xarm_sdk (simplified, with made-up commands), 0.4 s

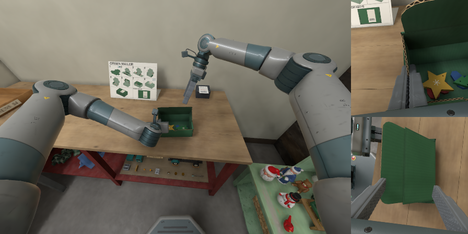R 673 -58 239, -18 33 -92, 97 -11 -23, 92. L 637 97 96, 84 1 -54, 2 -100 1, 2. Base. Head 0 43. Camera 139 0 599, 73 0 -69, -1 -100 0
right.set_servo_cartesian([673.0, -58.2, 238.9, -166.0, -17.6, 79.5])
right.set_gripper_position(610)
left.set_servo_cartesian([636.8, 96.5, 95.6, 179.1, -57.0, 1.7])
left.set_gripper_position(13)
base.move(0.0, 0.0, 0.0)
head.move(-0.3, 43.0)

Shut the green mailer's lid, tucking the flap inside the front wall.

right.set_servo_cartesian([681.4, -17.8, 227.1, -163.3, -19.4, 84.3])
left.set_servo_cartesian([637.2, 97.1, 95.1, 178.7, -57.1, 2.0])
left.set_gripper_position(2)
